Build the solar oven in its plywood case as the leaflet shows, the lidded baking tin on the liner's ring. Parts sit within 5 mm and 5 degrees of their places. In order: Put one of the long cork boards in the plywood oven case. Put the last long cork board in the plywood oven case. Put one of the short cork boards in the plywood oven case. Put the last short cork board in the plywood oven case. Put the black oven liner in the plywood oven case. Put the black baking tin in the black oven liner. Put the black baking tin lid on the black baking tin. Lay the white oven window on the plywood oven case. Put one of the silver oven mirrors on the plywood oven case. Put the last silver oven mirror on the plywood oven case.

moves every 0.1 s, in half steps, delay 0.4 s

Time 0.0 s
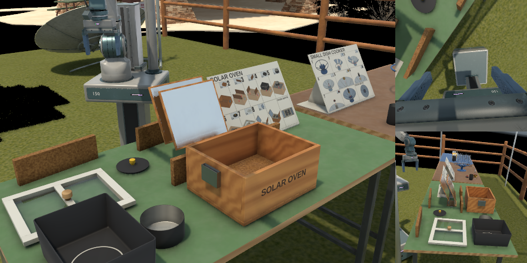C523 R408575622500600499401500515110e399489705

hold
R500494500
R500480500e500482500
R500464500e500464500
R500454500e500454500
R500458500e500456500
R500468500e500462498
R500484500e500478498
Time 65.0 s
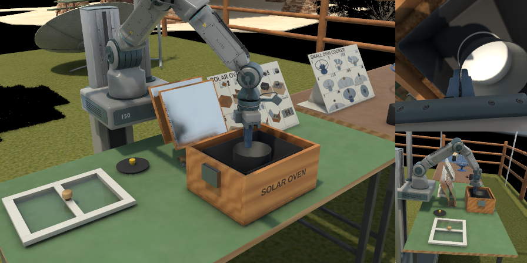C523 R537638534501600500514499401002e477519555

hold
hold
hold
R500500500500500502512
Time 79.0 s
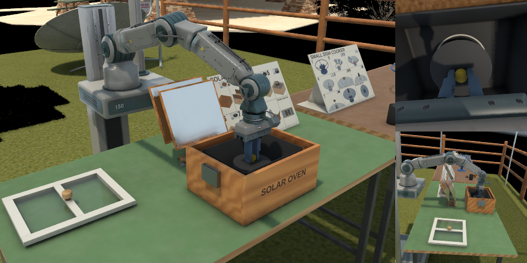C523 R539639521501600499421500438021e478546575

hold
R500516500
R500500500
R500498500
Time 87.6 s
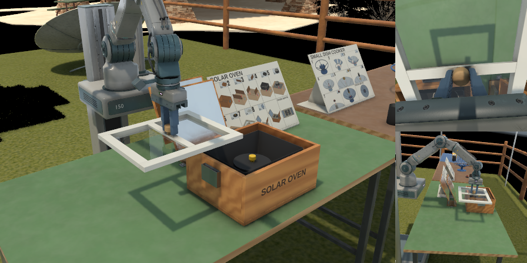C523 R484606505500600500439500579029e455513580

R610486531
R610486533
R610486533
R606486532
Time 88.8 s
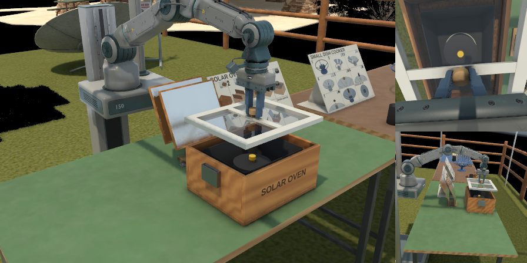C523 R539601521500600499438501579029e481530586

R500512500502500500500
R500540502506500499500
R499564504508500499500
R499568504508500499500
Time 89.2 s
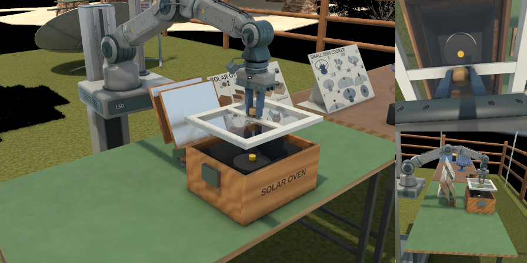C523 R539601521501600499438501579029e481530586

R500554502506500501500
R500540502
R498526498
R500508490
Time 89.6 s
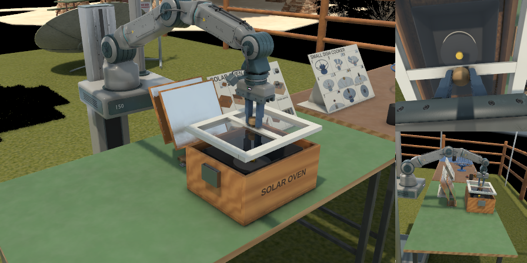C523 R539611521501600503438498578029e481534584

R498504487496500499500
R499512496492500499500
R496516499490500500500
R498510502
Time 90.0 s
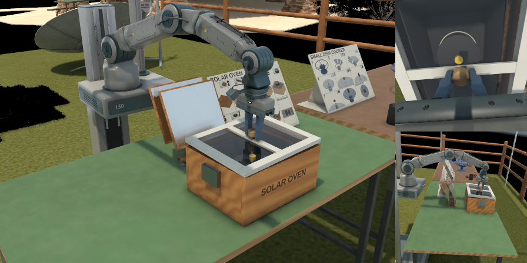C523 R539619521500600505438496578029e482540582

hold
hold
R498504500500500500515
hold
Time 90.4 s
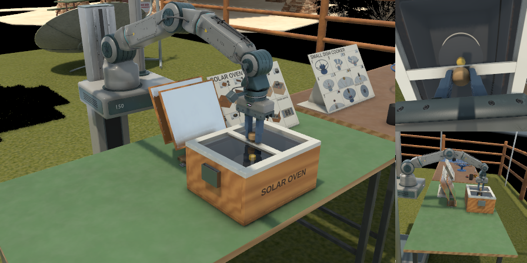C523 R540621521501600500438500578029e483538584

hold
hold
R500496500
R500478500
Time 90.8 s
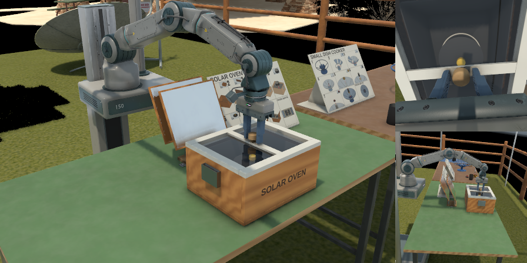C523 R539622520501600500438500578044e483538584

R500456502
R497444508498500498500
R491446517493500495492
R483446538486500489500e467396549
R474444558480500486500
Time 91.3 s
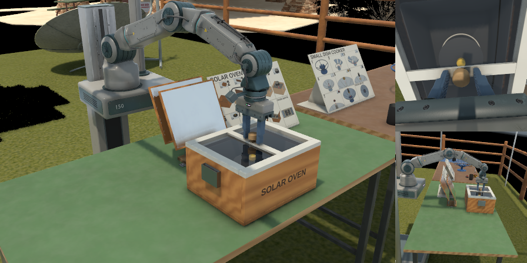C523 R539619520501600500438500578044e482536584

R467442574475500481500
R462446581475500481500
R457452586476500484500
R455456588482500487500
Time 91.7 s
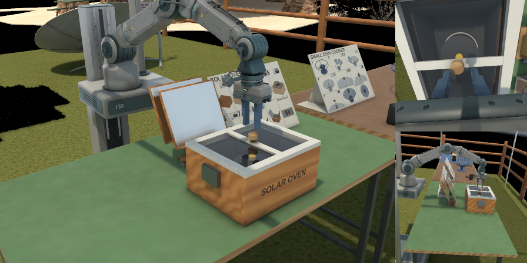C523 R538610524505600495438507578036e479524589

R454460592486502489500
R450464591491502492500
R450470593495500495500
R450472593496500497500
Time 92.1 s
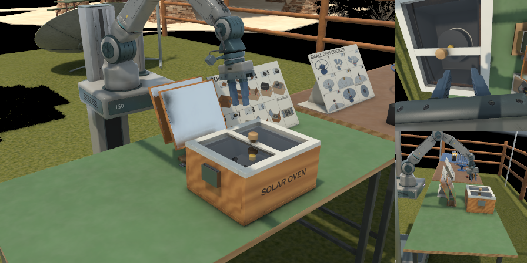C523 R529597542519595476441530575036e464495613

R449476595
R447480596
R447486596498500500500
R447492596
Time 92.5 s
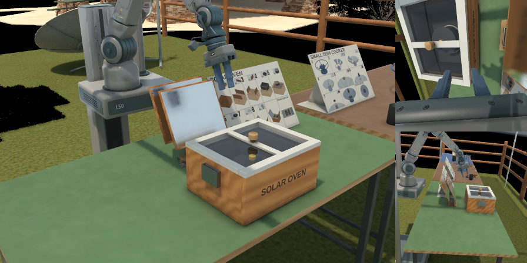C523 R521590559524592470443538573036e453487625

R455498588496500499500
R461504574
R469508560496500497500
R473510552
